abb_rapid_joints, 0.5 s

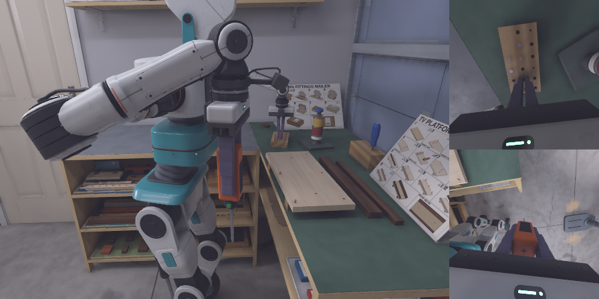R joints 102 92 -74 122 -75 113 34, 298 -421 282, 0 0 -100, -1 -100 0, 42. L joints 70 93 -90 91 91 -70 -91, 334 583 48, -1 0 -100, 100 3 -1, 6. Torso joints 388. Base. Camera 412 -894 542, -24 90 -36, 97 25 -2
T_ROB_R: MoveAbsJ [101.5,92.0,-74.3,121.8,-75.4,113.2,33.5], vmax, fine, tool0;
T_ROB_R: g_MoveTo 41.8;
T_ROB_L: MoveAbsJ [70.2,92.8,-90.5,90.7,90.7,-70.1,-90.8], vmax, fine, tool0;
T_ROB_L: g_MoveTo 6.2;
Set_torso [387.6];
Set_base [0.0,0.0,0.0];

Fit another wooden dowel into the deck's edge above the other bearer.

T_ROB_R: MoveAbsJ [101.6,91.9,-74.2,121.8,-75.3,113.4,33.6], vmax, fine, tool0;
T_ROB_R: g_MoveTo 31.7;
T_ROB_L: MoveAbsJ [72.6,96.1,-85.3,100.5,89.5,-77.5,-84.0], vmax, fine, tool0;
T_ROB_L: g_MoveTo 0.0;
Set_base [0.1,0.0,0.0];
